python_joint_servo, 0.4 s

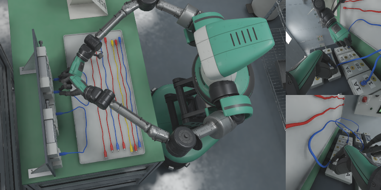R joints 111 39 -104 78 107 -17 -80, 755 -105 56, 85 -1 -53, 1 100 0, 0, tips 16 36 125, 17 53 126, 6 43 70, -9 40 62, -21 40 56. L joints 123 24 -102 69 104 -28 -66, 756 4 183, 85 0 -53, 0 100 0, 0, tips 16 -38 125, 16 -55 126, 6 -44 71, -10 -40 62, -21 -39 56. Torso joints 158. Base. Camera 720 570 1592, -19 -33 -93, -97 20 13
right.servo_j([1.942, 0.682, -1.815, 1.361, 1.870, -0.303, -1.395])
right.gripper.move(0.000)
right.move_thumb(0.016, 0.036, 0.125)
right.move_index(0.017, 0.053, 0.126)
right.move_middle(0.006, 0.043, 0.070)
right.move_ring(-0.009, 0.040, 0.062)
right.move_little(-0.021, 0.040, 0.056)
left.servo_j([2.152, 0.420, -1.784, 1.204, 1.822, -0.483, -1.145])
left.gripper.move(0.000)
left.move_thumb(0.016, -0.038, 0.125)
left.move_index(0.016, -0.055, 0.126)
left.move_middle(0.006, -0.044, 0.071)
left.move_ring(-0.010, -0.040, 0.062)
left.move_little(-0.021, -0.039, 0.056)
torso.move(0.158)
base.move(0.000, 0.000, 0.000)

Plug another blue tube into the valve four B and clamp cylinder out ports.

right.servo_j([1.925, 0.671, -1.798, 1.338, 1.884, -0.310, -1.421])
right.move_thumb(0.016, 0.051, 0.120)
right.move_index(0.019, 0.038, 0.120)
right.move_middle(0.006, 0.043, 0.066)
right.move_ring(-0.009, 0.040, 0.059)
right.move_little(-0.021, 0.040, 0.053)
left.servo_j([2.127, 0.399, -1.760, 1.153, 1.844, -0.497, -1.195])
left.move_thumb(0.016, -0.053, 0.120)
left.move_index(0.019, -0.040, 0.121)
left.move_middle(0.006, -0.044, 0.067)
left.move_ring(-0.010, -0.040, 0.058)
left.move_little(-0.021, -0.040, 0.053)
